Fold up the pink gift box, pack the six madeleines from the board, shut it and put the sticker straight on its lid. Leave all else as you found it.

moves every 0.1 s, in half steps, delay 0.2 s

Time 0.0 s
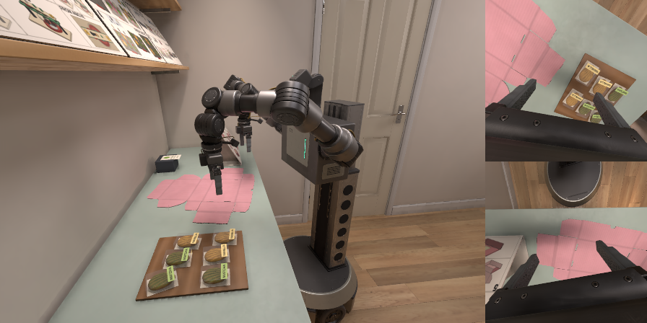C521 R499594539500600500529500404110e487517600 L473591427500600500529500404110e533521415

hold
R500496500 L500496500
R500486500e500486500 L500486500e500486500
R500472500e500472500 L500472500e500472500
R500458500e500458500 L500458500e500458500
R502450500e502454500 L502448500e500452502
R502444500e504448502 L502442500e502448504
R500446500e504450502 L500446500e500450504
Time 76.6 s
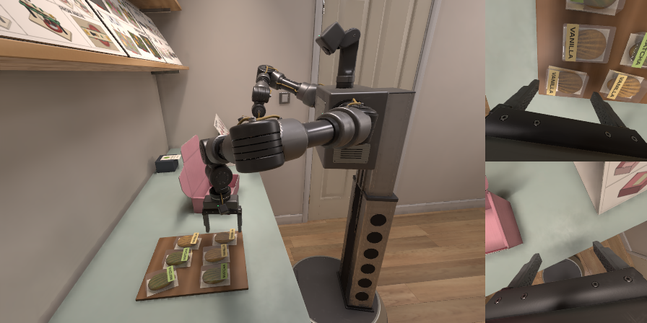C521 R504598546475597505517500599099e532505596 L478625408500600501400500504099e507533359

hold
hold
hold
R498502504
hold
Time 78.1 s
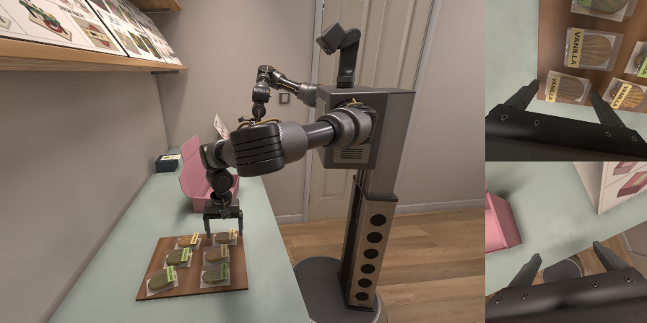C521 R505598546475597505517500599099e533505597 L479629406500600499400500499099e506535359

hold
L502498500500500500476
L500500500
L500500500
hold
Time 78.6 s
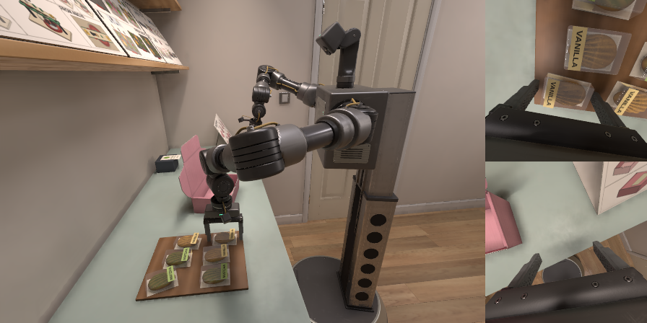C521 R505598546474597505517500599099e533505597 L479632406500600499400500499095e506537359

hold
hold
L500500500500500500493
L500500500500500500504
L502500500
L502498498
L502498498
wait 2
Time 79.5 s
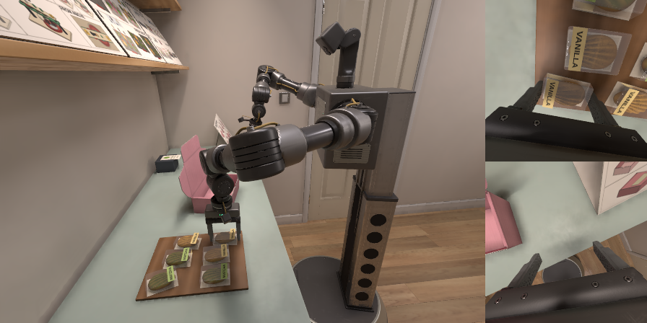C521 R504598546475597505517500599099e533505597 L479632406500600499400500499081e506537359

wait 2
L500472502506500506500e513478485
L496444508511500512500e525470471
L487430533511502514500e511468487
L481438561506502508500e483470523
L474446591502504502500e455468564
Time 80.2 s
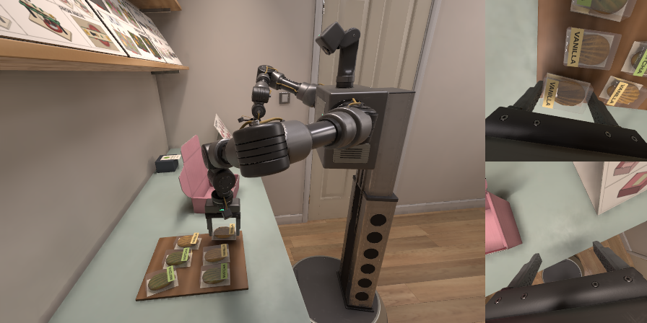C521 R504598546475597505517500599099e532505597 L479625407495600504400495499081e509534356

L475454605498504498500e444458591
L479458611498506496500e445450607
L485460613498506498500e451450612
L489468615498506498500e457464612
L491476617498506498500e463466622
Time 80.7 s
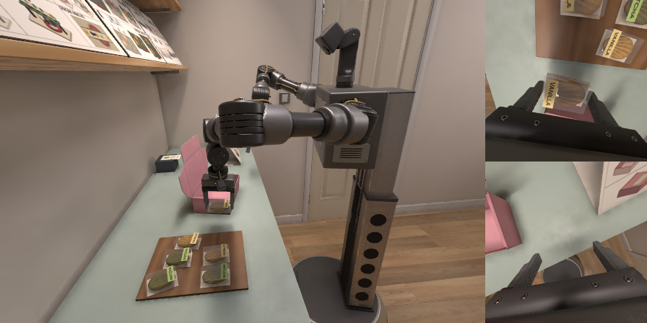C521 R504598547475597505517500599099e532505597 L473613430495600505400495502081e500525371

L489488619498508496500e469472623
L489496619498508496500e475486625
L489502619498506498500e481500625
L491506618498506498500
L491508618498506498500
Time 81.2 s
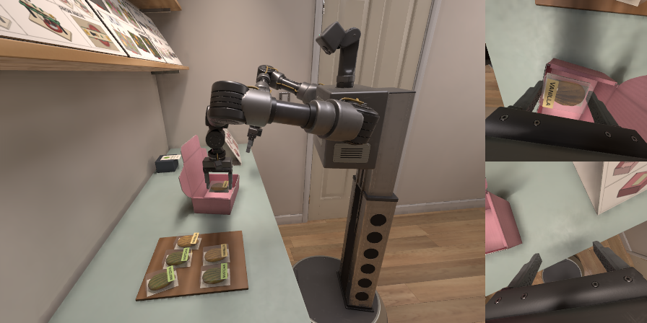C521 R504598546475597505517500599099e532505597 L471609459498600502400498508081e491517401

L489510619498506498500
L489510619498506498500
L489508613
L493506574500502500500
L497502530
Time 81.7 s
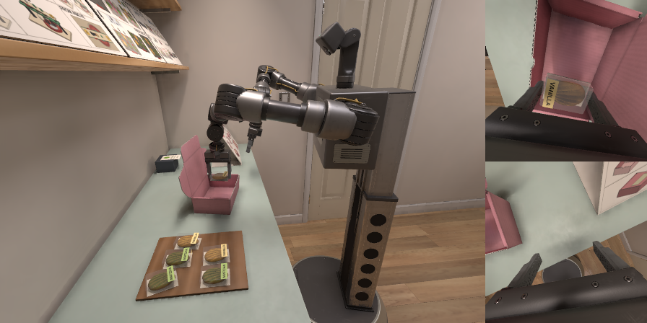C521 R504598546475597505517500599099e533505597 L469611488501600500401501513081e491520432

hold
hold
hold
hold
hold
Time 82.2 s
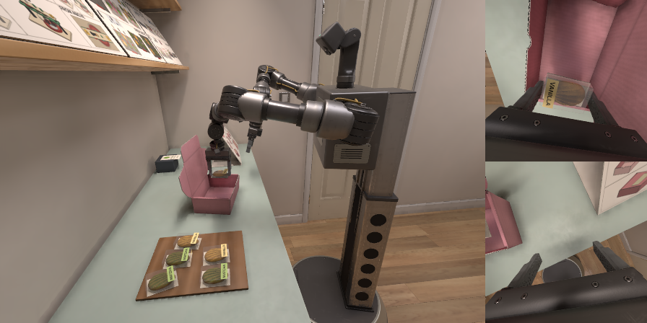C521 R504598546475597505517500599099e533505597 L468612495500600500401500514081e493522442

L500498502
hold
hold
hold
L500500500
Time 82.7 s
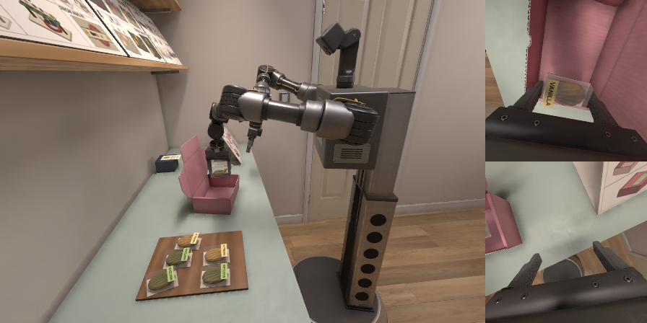C521 R504598546475597505517500599099e533505597 L468612495500600500401500514081e493522443

hold
L500518498
L498550498
L498578498e497550512
L498588500e499554514
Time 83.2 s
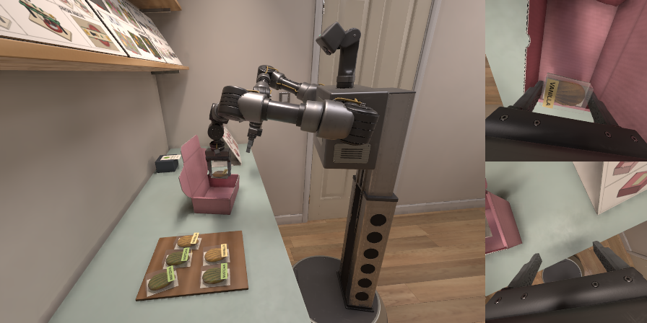C521 R505598546474597505517500599099e533505597 L468614495500600500401500513081e493523443

L500578500
L502560500
L500536498500500502514
L500516498
hold
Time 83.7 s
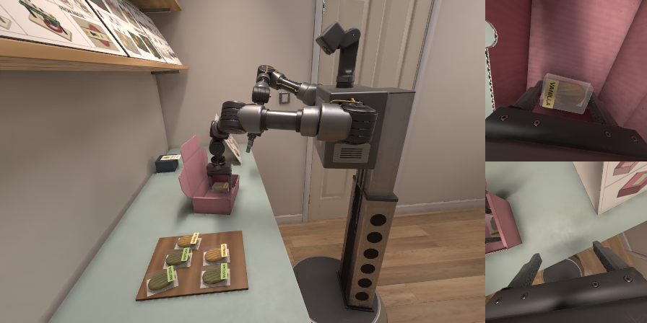C521 R504598546475597505517500599099e532505597 L467632495500600500401500514081e492535445

hold
L500500500
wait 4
L500498498
hold
hold
L502500500
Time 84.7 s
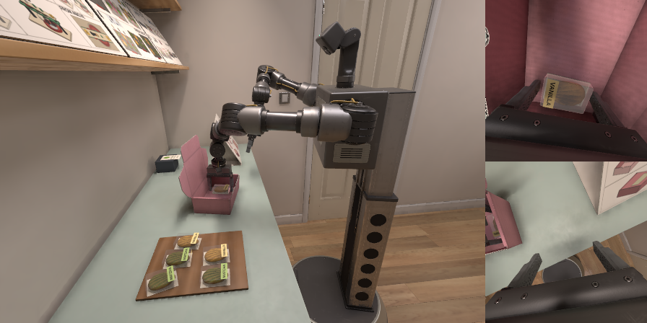C521 R504598546475597505517500599099e532505597 L467633495500600500401500514095e492536445

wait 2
L500462500
L500424500
L500398500500500500500
L504406492
L506428458500500500500e496440448
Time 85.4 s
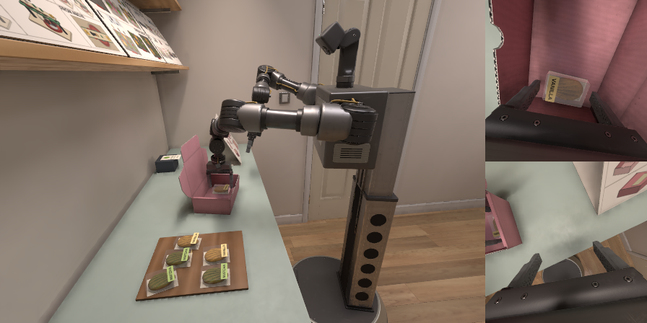C521 R504598546475597505517500599099e532505597 L467626495500600500401500513095e492532444

L508456418500498502504
L505476388502498504500
L501484378504498506500
L495490376504498506497
L491490378502496508500
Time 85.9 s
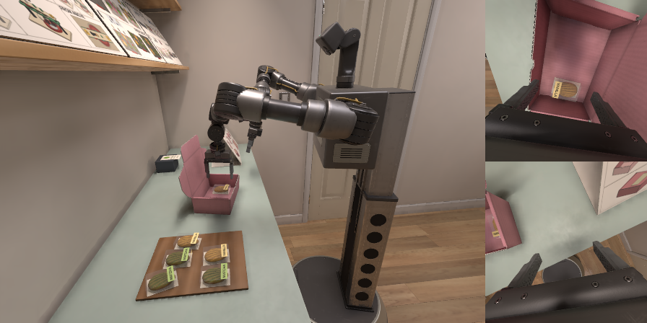C521 R504598547475597504517500599099e533505597 L469610482498600500401498513099e490519428

L485492381502496508500e515488381
L483496381502496508503e521492385
L477502379502498506500e527496387
L473508381502498506500e530508397
L465514383502496508500e532514403
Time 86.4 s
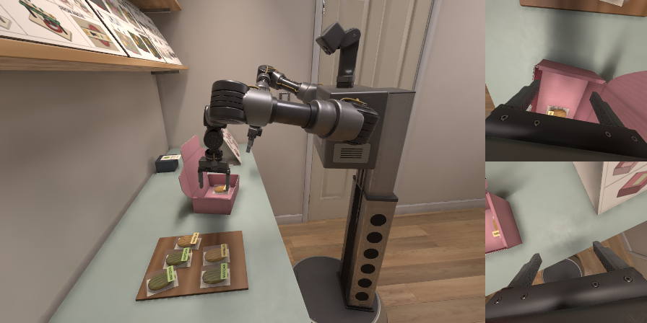C521 R504598547475597504517500599099e533505597 L466608452491600503401491510096e492516396

L457518388504496508500e532516415
L451520392504496508500
L447522396502496508500
L446526398
L450536406498498498500
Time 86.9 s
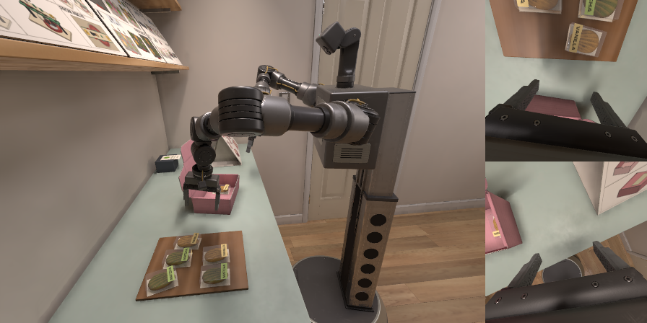C521 R504598546475597504517500599099e532505597 L456612423485599506401485507099e500519373

L471552435493500480500
L493562468487500467500
L504544494487500473500
hold
hold
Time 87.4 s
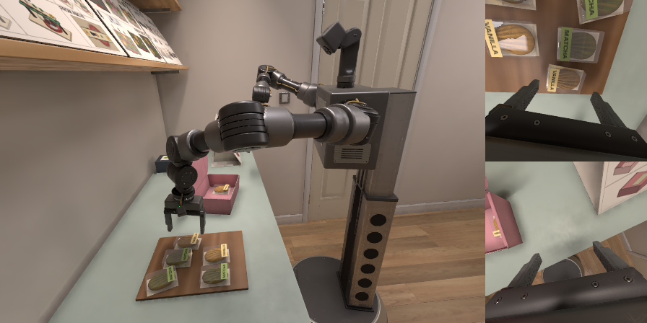C521 R505598546474597505517500599099e532505597 L447622404495600503400494506099e498527373

L504498498500500500500
hold
hold
L496516502500496500500
L494530498502492500500
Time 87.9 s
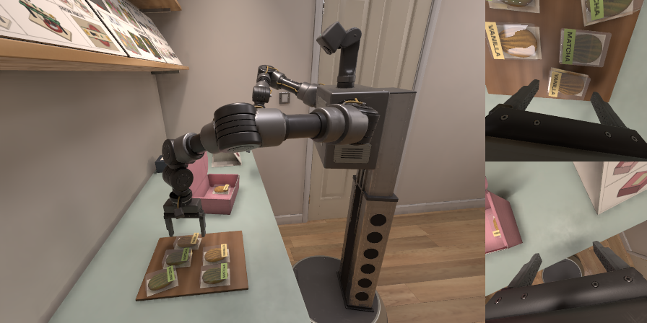C521 R505598546474597505517500599099e532505597 L448624404500600499400500506099e496528377

L496538496
L500536496
L500524500
hold
hold
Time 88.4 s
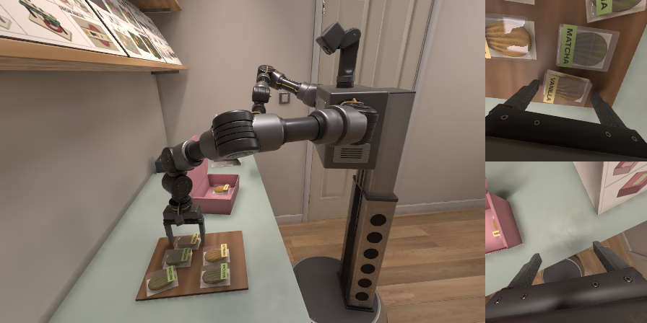C521 R504598546475597505517500599099e532505597 L447631404501600500400500503099e495533378

L502498500500500500475
hold
hold
hold
hold
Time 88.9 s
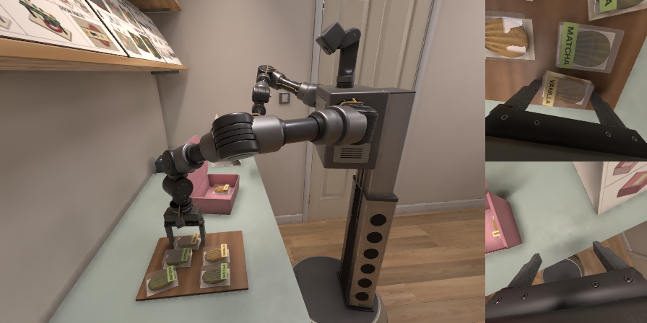C521 R504598546475597505517500599099e532505597 L447632404500600500400500503091e495534378

hold
hold
L500500500500500500504
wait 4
L498472500502500508500e511474479
L498444506505500516500
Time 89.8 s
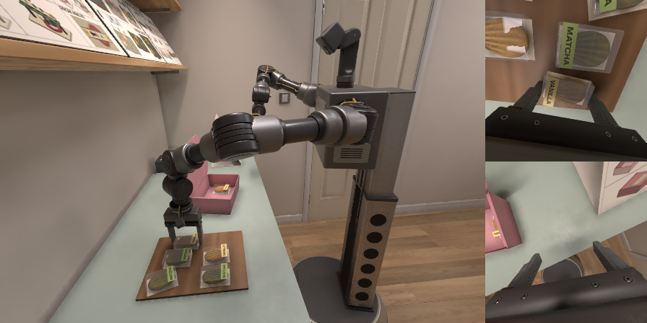C521 R504598546475597505517500599099e532505597 L447632404500600500400500503081e495534378

L509430532505500516500
L525438561504502508500
L534448587502504502500
L538456600500504496500
L543464606498504494500e479470559
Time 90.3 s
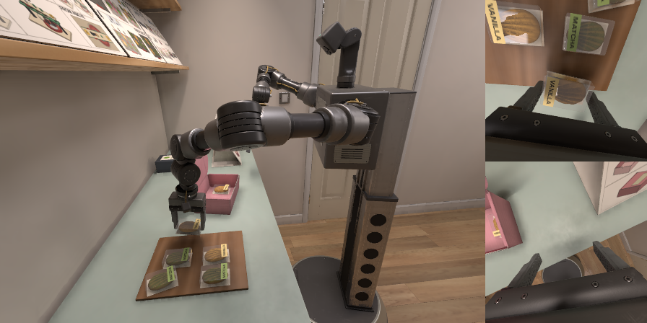C521 R505598546474597505517500599099e533505597 L450620411491600504400491503081e498526373

L543464606498506494500
L539468608498506496500
L533474613498506496500
L527484615498504494500
L523494617498504494500e480492599
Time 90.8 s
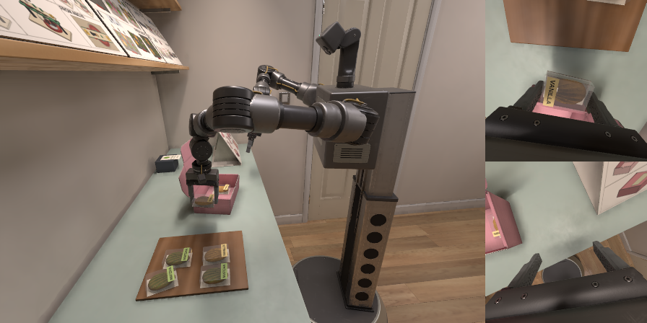C521 R505598546475597505517500599099e532505597 L460611437495600502400495508081e494519386

L521502619498506494500
L517506617500506496500
L511512618500504496500
L503512610500502498500
L499510574
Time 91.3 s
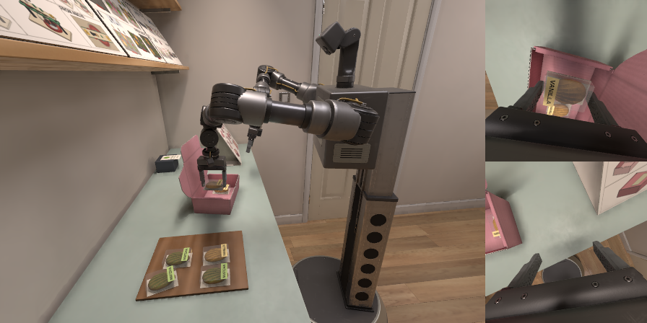C521 R504598546475597505517500599099e532505597 L465610466500600500401500512081e489519412

L499504532500502500500
hold
hold
hold
hold
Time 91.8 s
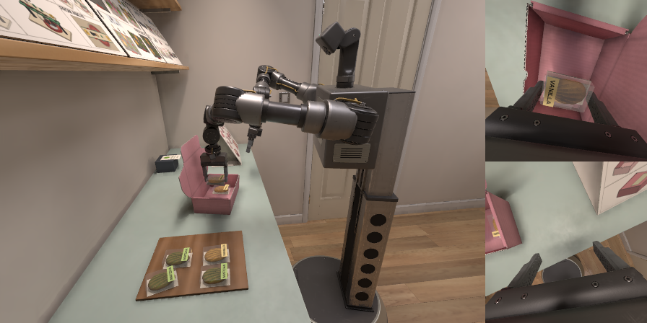C521 R504598546475597505517500599099e532505597 L465612479501600500401501513081e489522427

hold
hold
L500498500
hold
hold
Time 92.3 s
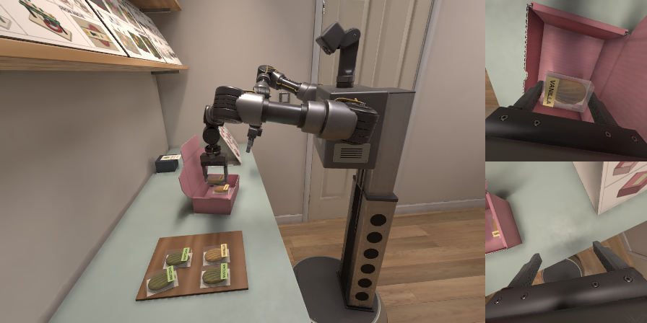C521 R504598547475597504517500599099e532505597 L465612479501600500401501513081e489522427

L500500500
hold
L500518498
L502548492
L502574492e494544502
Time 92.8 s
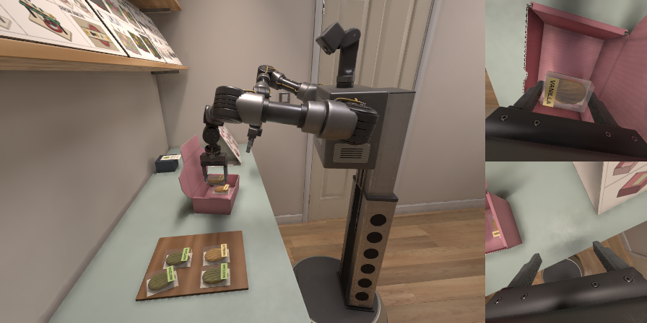C521 R504598546475597505517500599099e532505597 L465612479500600500401500513081e489522427

L500586494
L500578500500500502500
L500562500
L500538500500500502515
L500518498
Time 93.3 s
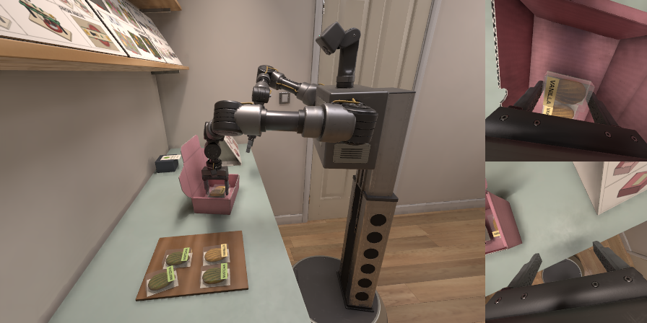C521 R504598546475597505517500599099e533505597 L465630478500600500401500513081e488532428

hold
hold
hold
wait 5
L502462498
L502426498
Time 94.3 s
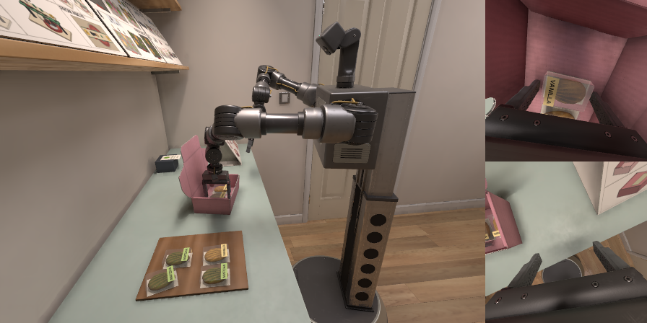C521 R504598546475597505517500599099e533505597 L465633478500600500401500513096e488536428

L500402500
L504408494e507432486
L506426464500498500500
L509452426502496502500
L512470397504492504500
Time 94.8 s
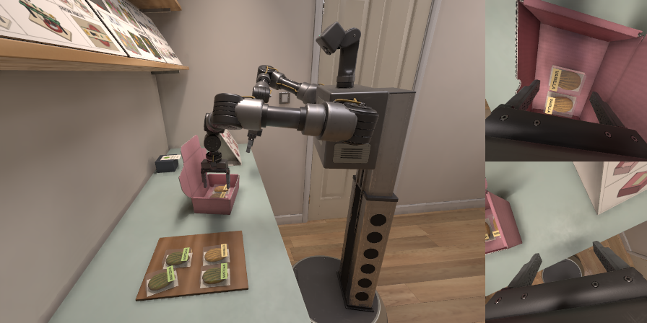C521 R505598546475597505517500599099e533505597 L465617477499600500401499513096e489525425

L513482385504490506500
L513490381504488506500
L513494383504488506504e527494377
L511500385504488506500e533498382
L509506386504490506503e539504386
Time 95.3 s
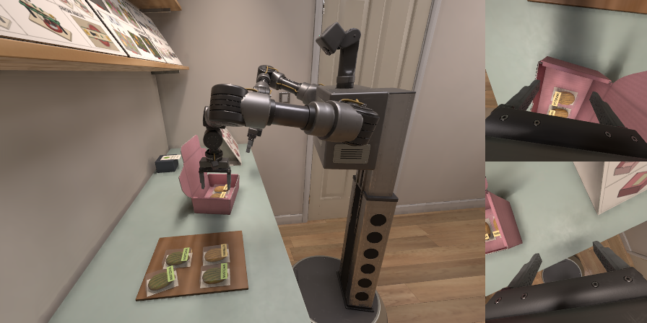C521 R504598546475597505517500599099e533505597 L468609454495600503400495507096e491519399

L509512384504490506500e547514384
L509514383504488506500e553516390
L509514383504488508500e561518391
L509514385504488508500e566522399
L509514385504488508500e574524401
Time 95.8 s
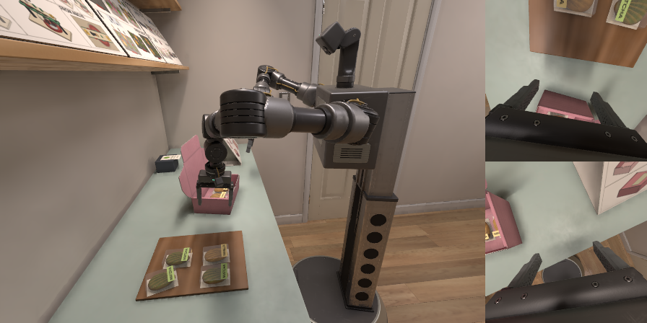C521 R504598546475597504517500599099e533505597 L470611425489599506401490497099e501520369

L509518385504488506500e576524411
L509522389502490504500
L510530399498492496500
L509546434491496480500
L511558468483500467500
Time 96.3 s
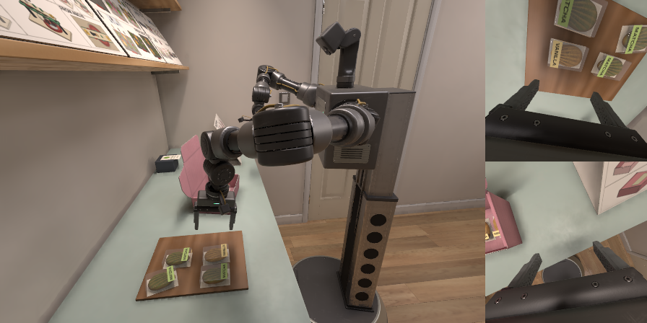C521 R504598546475597505517500599099e533505597 L472615397483598509402484486099e519526346

L506544492485500473500
hold
L502500500
L504498498500500500500
hold
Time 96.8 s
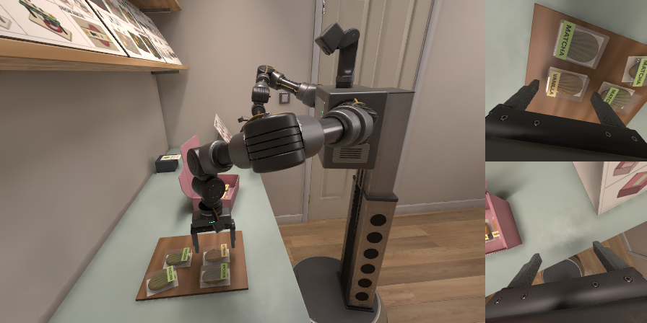C521 R504598547475597504517500599099e533505597 L473625388500600500401500485099e514529350

hold
L496516502
L496530500
L498538498500498498500
L500534498
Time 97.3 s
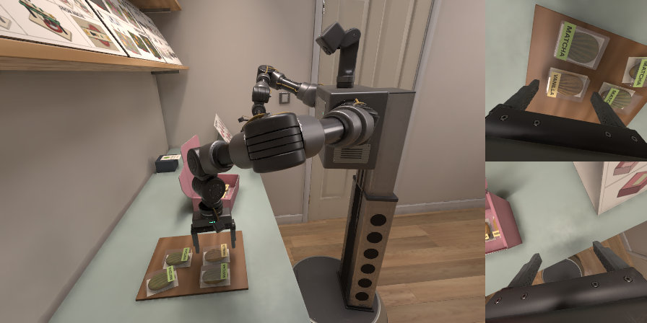C521 R504598546475597505517500599099e533505597 L474625388500600500401500485099e514530350

L500522500500500500500
hold
hold
L502500500500500500476
hold
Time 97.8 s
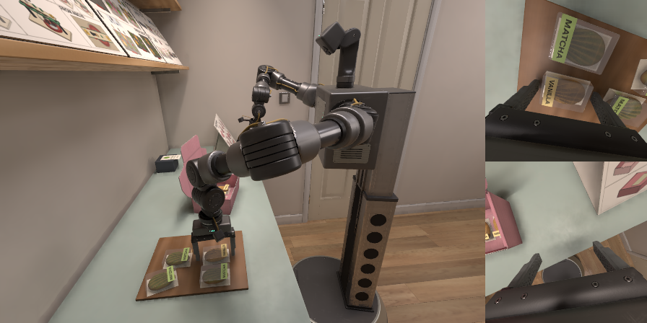C521 R504598546475597505517500599099e533505597 L473632387501600500401501485099e512533352

L500500500
hold
hold
hold
L500500500500500500493
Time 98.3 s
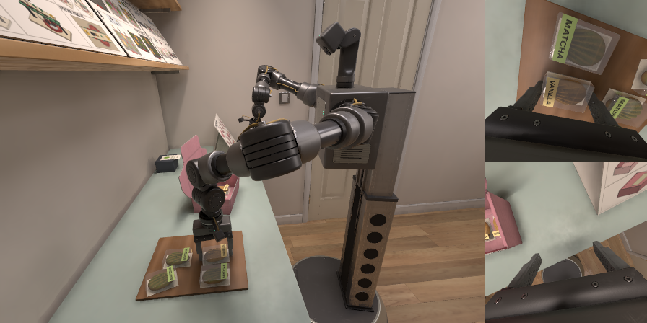C521 R504598546475597505517500599099e533505597 L473632387501600500401501485081e512533352

L500500500500500500504
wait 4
L498472502504500508500
L496446508507500514500e531470471
L493434532507502516500
L491444562504504510500
L488458591500508502500
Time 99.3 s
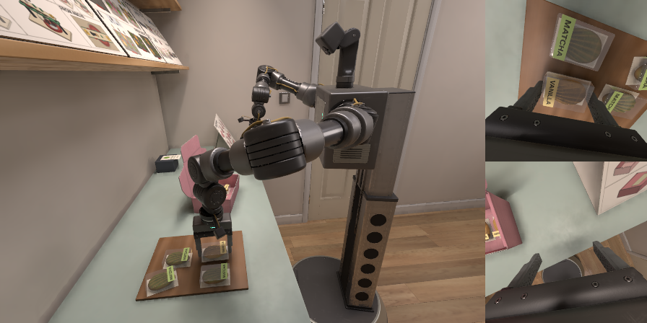C521 R504598546475597505517500599099e532505597 L473627388496600502401496485081e515531349

L485468605498512496500
L483474613498514496500
L485474613498512496500e440474591
L487474611498512496500e446474592
L487472613498514496500e450474598
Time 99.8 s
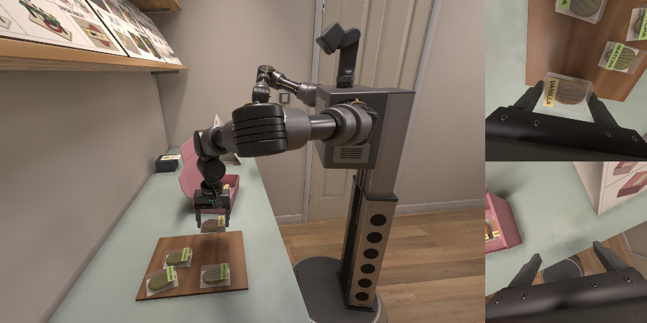C521 R504598546475597505517500599099e532505597 L470617409494600503400494492081e506525360

L487474613498514496500e456480600
L485476613498514496500e461482608
L485482613498514496500
L485490611498514496500
L483504611498512496500
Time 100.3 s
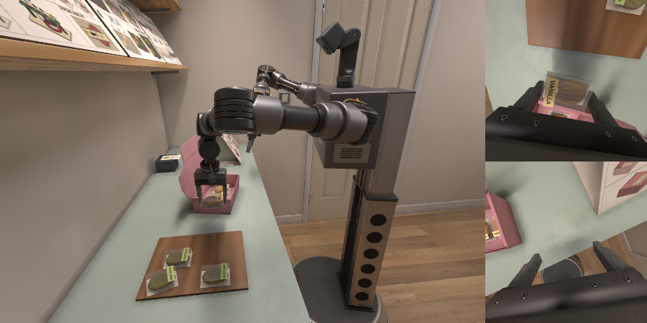C521 R504598546475597505517500599099e532505597 L467611437497600501400497504081e494519385

L483516605498512498500
L489516569
hold
hold
hold
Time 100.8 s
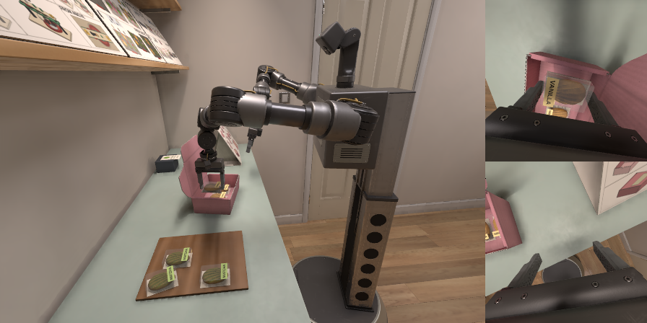C521 R504598547475597504517500599099e532505597 L463612462500600499401501514081e489521412

hold
hold
L498500502500500498500
L498500502
hold
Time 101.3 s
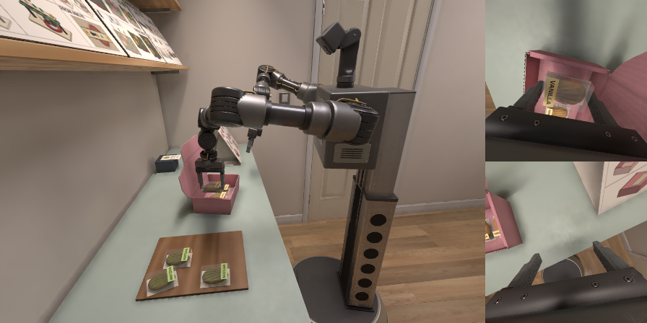C521 R504598546475597505517500599099e532505597 L463612462500600500401500514081e489521411

hold
hold
hold
L502532500500500502500
L504566498e494536504
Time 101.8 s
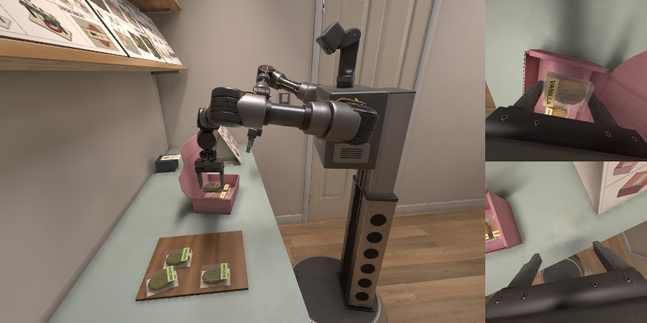C521 R504598546475597505517500599099e532505597 L463612462501600500401501514081e489521412

L504588496
L500584498
L500570500
L500550500500500502514
L502524500
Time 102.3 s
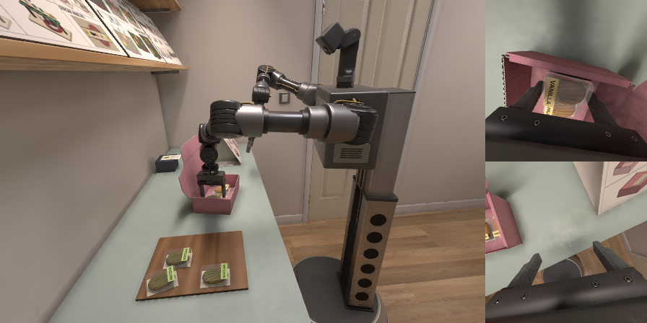C521 R504598546475597505517500599099e532505597 L463628462500600500401500514081e488530413

L502508500
hold
L500500500
hold
hold
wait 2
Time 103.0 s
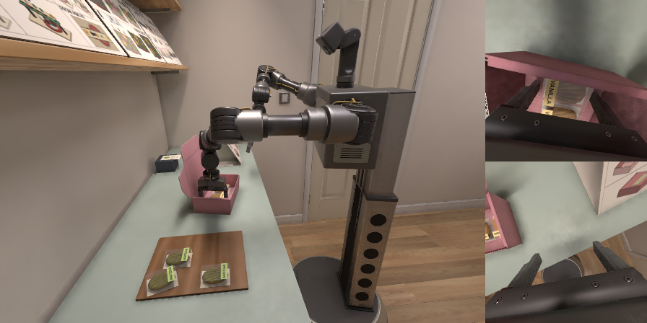C521 R504598546475597505517500599099e532505597 L463633462499600500401499514095e487535414

hold
L502500498
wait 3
L500462500
L500424500
L500400500
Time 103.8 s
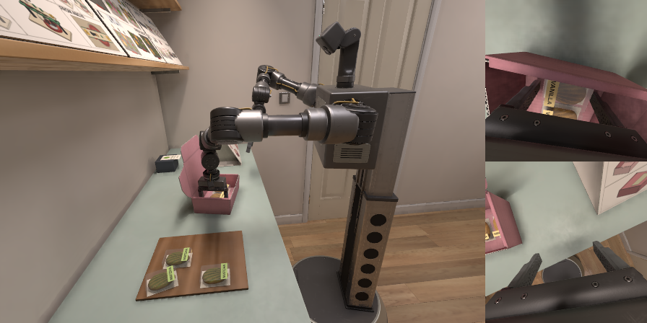C521 R504598546475597505517500599099e532505597 L463633462500600500401500514095e487535413

L502404494e509434486
L504424462500498500500e512442457
L507444426500496502504
L503470394502494506500
L495486384502492508500
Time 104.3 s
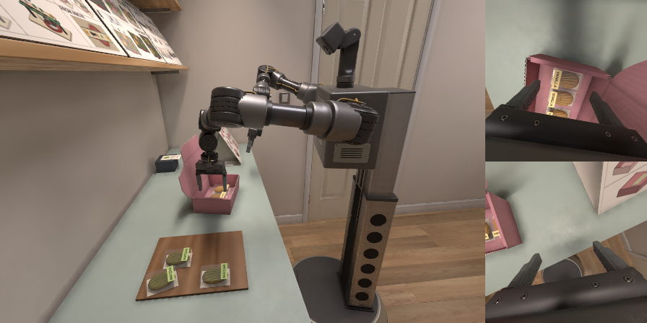C521 R505598547475597504517500599099e533505597 L464612457499600500401499513095e489521409

L485500383502492508500
L473506385502492508500e532504405
L465512389502492510500e534506412
L459512388502490510500
L457514388502490510500
